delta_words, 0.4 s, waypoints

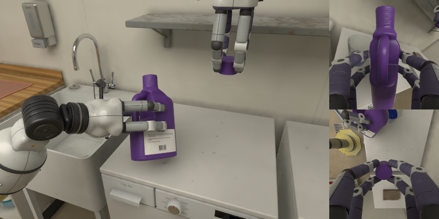R 185 220 670, 0 100 0, 36 0 93, 27, tips 31 -27 234, 29 26 234, -29 19 233, -29 -20 233. L -58 416 682, 73 38 57, 68 -45 -58, 76, tips 30 52 234, 29 -49 234, -29 -52 234, -29 54 234. Camera 597, -1 49 87, 100 2 0

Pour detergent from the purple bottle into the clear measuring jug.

R near 1 tipaway 0 close 15t496523490i507463482m508481492r508521491 L right 4 down 5 near 13 tipaway 10 cw 1 close 15t500467491i500547485m500549485r500455487
